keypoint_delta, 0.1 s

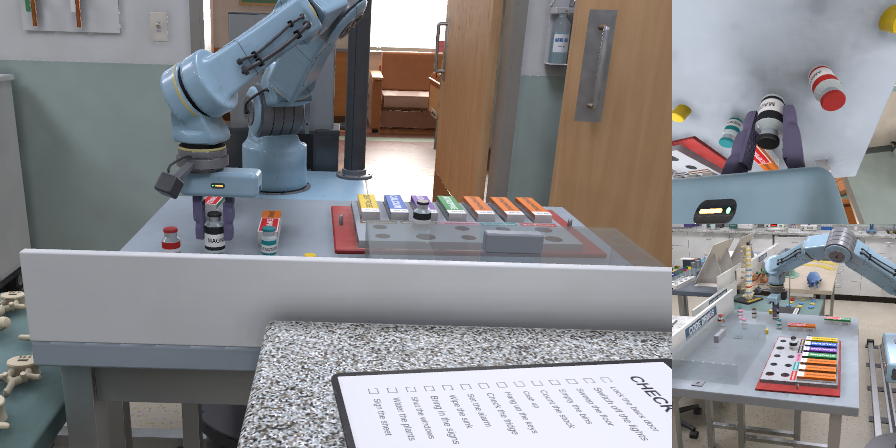R -175 281 855, 0 100 0, -100 0 5, 27. Base. Camera 1189, 1 30 95, 100 -3 0

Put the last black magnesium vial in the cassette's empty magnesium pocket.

R527466506495500501504500500 B500500500
